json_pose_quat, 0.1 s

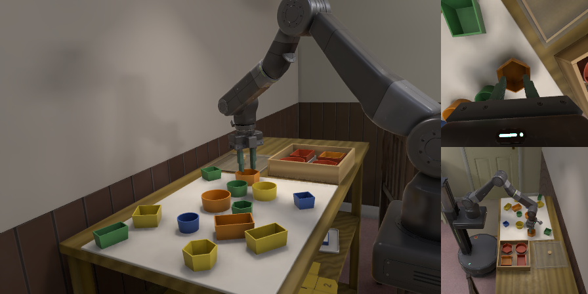R 633 -212 887, 0 0 -100, -49 -87 0, 36. Base. Camera 70 786 1243, 54 -81 -24, -84 -54 -6
{"arm": {"position": [0.633, -0.212, 0.887], "rotation": [0.002, 0.967, -0.254, 0.001], "gripper": 0.036}, "base": [0.000, 0.000, 0.000]}

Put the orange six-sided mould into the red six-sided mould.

{"arm": {"position": [0.633, -0.212, 0.885], "rotation": [0.001, 0.968, -0.251, 0.001]}}
